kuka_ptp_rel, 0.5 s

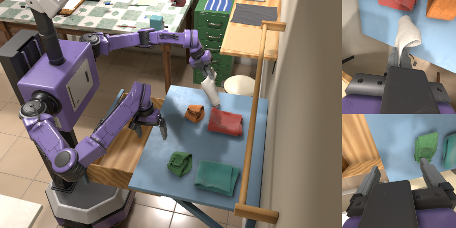R joints 87 43 111 108 -46 -132 22, 493 -152 911, 14 0 -99, 99 -2 14, 94. L joints 80 42 121 85 -80 -111 -19, 654 246 924, 45 -1 -89, -89 1 -45, 9. Torso joints 599. Base. Camera 808 -971 1865, -20 69 -70, 97 25 -3

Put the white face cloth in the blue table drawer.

R: PTP_REL {A1 -0.07, A2 0.01, A3 0.02, A4 0.01, A5 -0.07, A6 0.03, A7 -0.03}
L: PTP_REL {A1 1.94, A2 6.42, A3 -0.32, A4 12.89, A5 11.38, A6 -8.56, A7 11.95}
L: GRIP(6.0)
